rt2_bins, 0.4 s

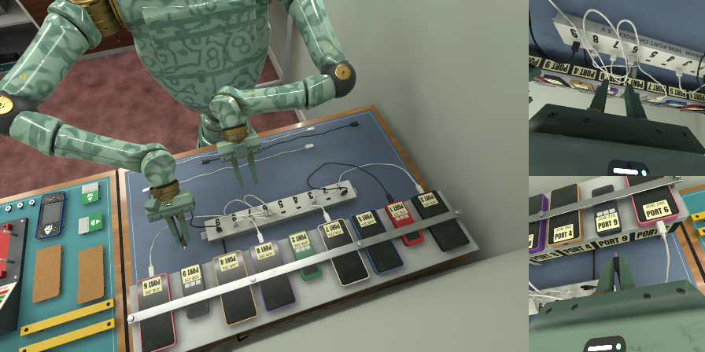R 554 -204 129, 71 -1 -70, -1 -100 1, 11. L 462 1 159, 71 0 -71, 0 100 0, 29. Base. Camera 805 -52 832, -45 13 -88, 30 95 -1

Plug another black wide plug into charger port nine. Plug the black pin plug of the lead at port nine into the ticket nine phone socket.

0 151 132 129 130 128 128 255 128 128 128 128 128 128 188 128 128 128
